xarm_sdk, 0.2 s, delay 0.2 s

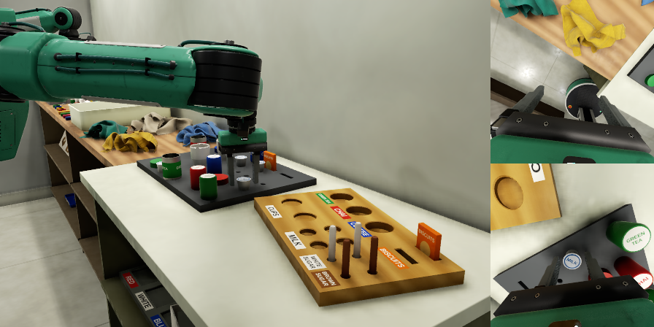R 518 -413 45, 1 0 -100, -77 63 -1, 49. L 517 287 241, 0 0 -100, 0 -100 0, 110. Base. Camera -272 -1045 378, 75 60 -28, 62 -79 -2
right.set_servo_cartesian([518.2, -412.8, 44.7, -179.7, 0.1, -129.4])
right.set_gripper_position(379)
left.set_servo_cartesian([517.0, 287.2, 240.9, 180.0, 0.1, 0.0])
left.set_gripper_position(850)
base.move(0.0, 0.0, 0.0)

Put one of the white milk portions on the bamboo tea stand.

right.set_servo_cartesian([517.9, -412.9, 44.4, -179.7, 0.1, -129.4])
right.set_gripper_position(239)
left.set_servo_cartesian([516.8, 287.4, 240.9, 180.0, 0.1, 0.0])
